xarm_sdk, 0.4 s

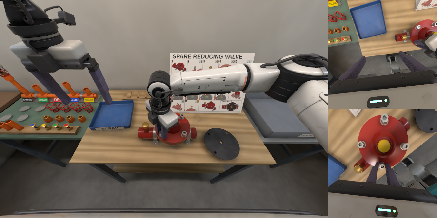R 396 10 128, 0 -1 -100, -78 -63 1, 27. L 409 250 319, 0 0 -100, -1 -100 0, 128. Base. Head 0 48. Camera 149 0 563, 67 0 -74, 0 -100 0
right.set_servo_cartesian([395.8, 10.1, 127.5, 179.7, -0.2, -51.3])
right.set_gripper_position(180)
left.set_servo_cartesian([409.0, 249.6, 318.8, -179.9, -0.1, -0.5])
left.set_gripper_position(850)
base.move(0.0, 0.0, 0.0)
head.move(0.0, 48.0)

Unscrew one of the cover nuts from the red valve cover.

right.set_servo_cartesian([395.5, 9.9, 127.4, 180.0, 0.0, -105.5])
right.set_gripper_position(176)
left.set_servo_cartesian([408.9, 249.7, 318.8, -179.9, -0.1, -0.5])
